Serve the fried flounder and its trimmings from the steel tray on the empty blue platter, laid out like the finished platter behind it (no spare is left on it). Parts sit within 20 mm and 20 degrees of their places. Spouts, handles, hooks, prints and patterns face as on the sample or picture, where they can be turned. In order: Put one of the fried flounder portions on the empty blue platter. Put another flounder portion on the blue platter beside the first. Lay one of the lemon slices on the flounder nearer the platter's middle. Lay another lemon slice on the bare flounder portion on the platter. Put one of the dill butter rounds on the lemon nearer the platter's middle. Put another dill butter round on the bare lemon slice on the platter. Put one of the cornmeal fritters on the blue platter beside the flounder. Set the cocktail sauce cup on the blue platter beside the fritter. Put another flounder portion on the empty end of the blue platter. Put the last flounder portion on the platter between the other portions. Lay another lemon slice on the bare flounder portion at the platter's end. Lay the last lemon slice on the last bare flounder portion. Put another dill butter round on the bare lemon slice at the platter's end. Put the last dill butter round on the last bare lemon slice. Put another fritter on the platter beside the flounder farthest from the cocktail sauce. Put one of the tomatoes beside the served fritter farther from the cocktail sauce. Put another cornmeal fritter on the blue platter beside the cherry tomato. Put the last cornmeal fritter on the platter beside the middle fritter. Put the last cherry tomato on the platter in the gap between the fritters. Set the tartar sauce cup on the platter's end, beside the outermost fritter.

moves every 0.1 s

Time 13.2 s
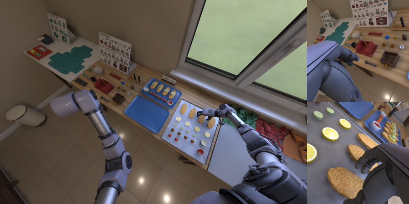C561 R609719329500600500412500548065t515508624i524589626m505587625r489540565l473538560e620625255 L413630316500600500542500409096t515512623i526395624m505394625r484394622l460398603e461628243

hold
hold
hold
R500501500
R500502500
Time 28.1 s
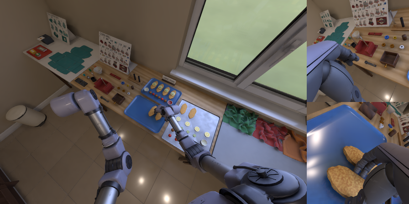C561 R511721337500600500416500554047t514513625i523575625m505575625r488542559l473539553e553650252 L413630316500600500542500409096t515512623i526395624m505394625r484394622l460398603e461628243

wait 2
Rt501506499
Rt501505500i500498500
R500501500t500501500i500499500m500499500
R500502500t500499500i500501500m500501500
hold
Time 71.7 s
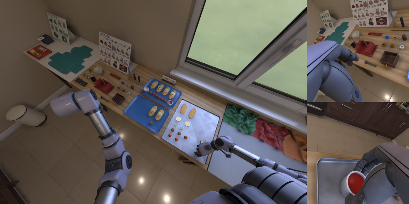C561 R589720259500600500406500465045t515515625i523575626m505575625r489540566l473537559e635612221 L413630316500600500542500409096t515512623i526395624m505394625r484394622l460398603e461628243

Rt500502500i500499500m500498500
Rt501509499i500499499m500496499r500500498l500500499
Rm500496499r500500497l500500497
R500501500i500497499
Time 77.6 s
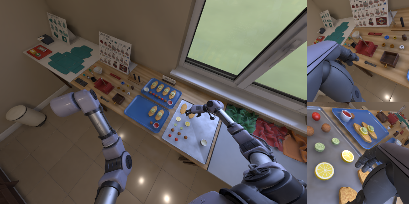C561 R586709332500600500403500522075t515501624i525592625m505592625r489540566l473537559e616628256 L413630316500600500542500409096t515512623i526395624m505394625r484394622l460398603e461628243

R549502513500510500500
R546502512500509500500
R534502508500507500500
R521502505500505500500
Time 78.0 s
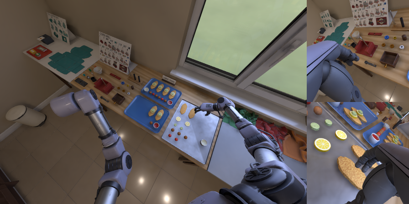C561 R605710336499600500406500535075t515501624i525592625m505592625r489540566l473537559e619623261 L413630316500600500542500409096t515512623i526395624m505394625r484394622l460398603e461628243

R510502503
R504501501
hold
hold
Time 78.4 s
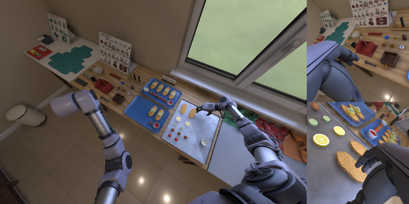C561 R607710337499600500407500537075t515501624i525592625m505592625r489540566l473537559e618623262 L413630316500600500542500409096t515512623i526395624m505394625r484394622l460398603e461628243

B501501500
B506505499
R499500500 B515513496
B526522493
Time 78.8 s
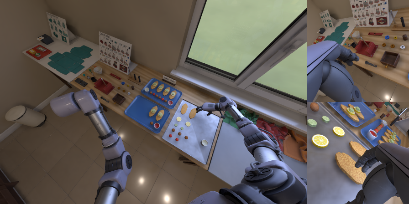C561 R611711344500600500407500536075t515501624i525592625m505592625r489540566l473537559e621623269 L417630321500600500543500410096t515512623i526395624m505394625r484394622l460398603e464629249

B535530491
B542535490
B546539489
B547539489
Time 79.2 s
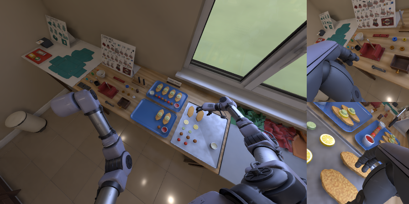C561 R609711339500600500407500538075t515501624i525592625m505592625r489540566l473537559e619623264 L414630319500600500542500409096t515512623i526395624m505394625r484394622l460398603e462629246

B544537489
B538532490
B529525492
B519516495
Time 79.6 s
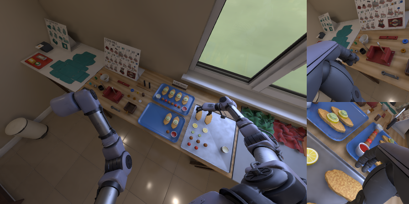C562 R606710336499600500407500538075t515501624i525592625m505592625r489540566l473537559e617623260 L412629317500600500542500409096t515512623i526395624m505394625r484394622l460398603e460628242

B509507498
hold
hold
hold
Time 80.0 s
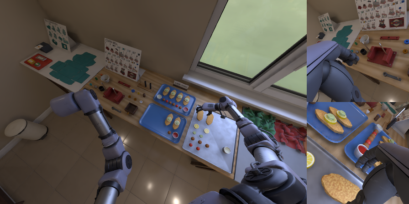C561 R609711339500600500407500537075t515501624i525592625m505592625r489540566l473537559e620624264 L414631318500600500542500409096t515512623i526395624m505394625r484394622l460398603e462630245

hold
hold
hold
R500506500500501500500t500502500i500497500m500497500
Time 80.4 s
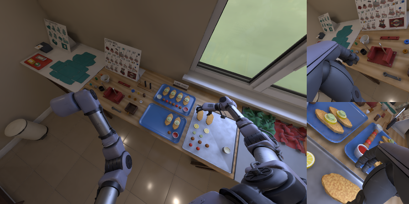C561 R609712339500600500407500537075t515501624i525592625m505592625r489540566l473537559e620624264 L414631318500600500542500409096t515512623i526395624m505394625r484394622l460398603e462630245

R500513501500502500500t500505500i499494500m500495500
R499518501500502500500m500495500
R499520502500502500500t500505500i499494500m500495500
R500518501t500504500i499495500m500495500
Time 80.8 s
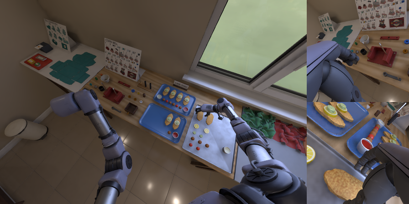C561 R609719339499600500408500540065t515506624i524585625m505586625r489540566l473537559e613628267 L414631318500600500542500409096t515512623i526395624m505394625r484394622l460398603e462630245

R500515500t500504500i499495500m500495500
R500510500t500504500i500495500m500495500
R499506500t500504500i500495500m500495500
Rt500504500i500495500m500495500
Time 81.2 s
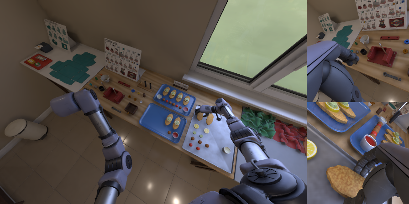C561 R608723339499600500408500540052t515511624i523578625m505579625r489540566l473537559e609629271 L414631318500600500542500409096t515512623i526395624m505394625r484394622l460398603e462630245

Rt500504500i500495500m500495500
Rt500499500i500495500m500495500
Rt500502500i500499500m500499500
Rt500507500i500499500m500499500r500500498l500500498
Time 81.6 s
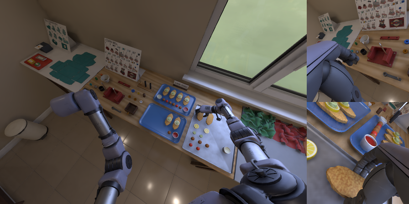C561 R608723339500600500408500540050t515511625i523575625m505576625r489540566l473537559e609629271 L414631318500600500542500409096t515512623i526395624m505394625r484394622l460398603e462630245

Rr500500497
Rt500508499i500498499m500498499l500500497
Ri500496499m500496499r500500497
Rr500500497l500500498
Rl500501498
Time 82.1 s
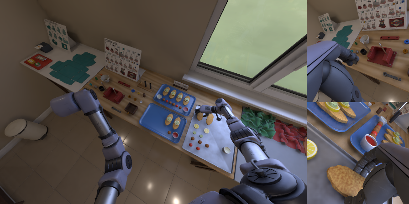C561 R608723339500600500408500540048t515513624i523576625m505576625r489540561l473537556e609629271 L414631318500600500542500409096t515512623i526395624m505394625r484394622l460398603e462630245

R500498500
R500491501r500501499
R498483501
R485476501
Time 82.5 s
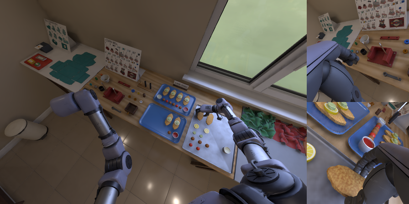C561 R608720340500600500408500540048t515513624i523576625m505576625r488541560l473538554e612629268 L414631318500600500542500409096t515512623i526395624m505394625r484394622l460398603e462630245

R469472501500501500500
R454479502
R446489503501501500500
R441496504501502501500
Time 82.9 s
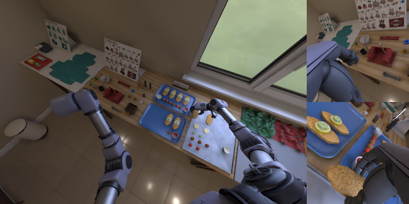C561 R590711340500600500409500541048t515513624i523576625m505576625r488541560l473538554e616630259 L414631318500600500542500409096t515512623i526395624m505394625r484394622l460398603e462630245

R443499504500502501500
R442499504500502500500
R442500504500502500500
R443500503
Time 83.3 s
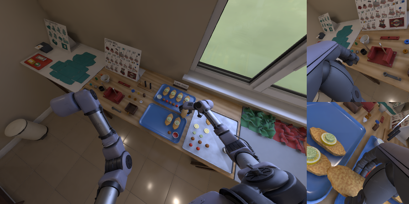C561 R568711342500600500410500544048t515513624i523576625m505576625r488541560l473538554e601641257 L414631318500600500542500409096t515512623i526395624m505394625r484394622l460398603e462630245

R443499504500501500500
R444500504501502500500
R443500503501502500500
R444500503500502500500
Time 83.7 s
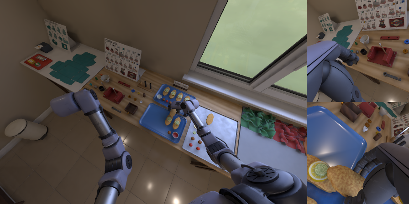C561 R541711344500600500412500547048t515513624i523576625m505576625r488541560l473538554e580649257 L414631318500600500542500409096t515512623i526395624m505394625r484394622l460398603e462630245

R444500503
R442500503500501500500
R444502503500502500500t502507500i500497500r500501499l500501499
R445507504
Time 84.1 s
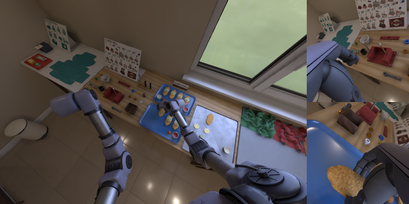C561 R516711345500600500413500549048t515513624i523576625m505576625r488541559l473539554e558650259 L414631318500600500542500409096t515512623i526395624m505394625r484394622l460398603e462630245

R451513503501501500500
R466518502
R482521500t499506499
R494519500500500500500
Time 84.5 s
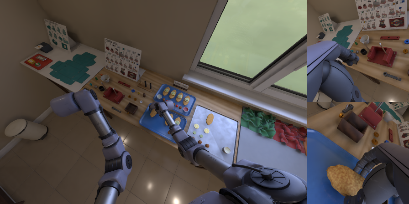C561 R501719346500600500413500550047t516514625i523576625m505576625r488542559l472539553e545647263 L414631318500600500542500409096t515512623i526395624m505394625r484394622l460398603e462630245

R498514500
R500507500
R501502500
hold
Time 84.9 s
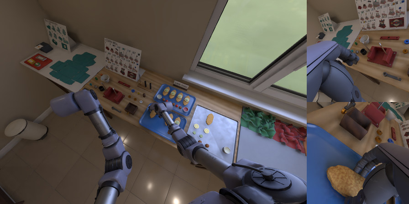C561 R500723346500600500413500550048t515513624i523576625m505576625r488542559l472539553e544646264 L414631318500600500542500409096t515512623i526395624m505394625r484394622l460398603e462630245

hold
R500500500t501505500m500498500
R500501501t500502500i500499500m500499500
Rt500499500i500501500m500501500
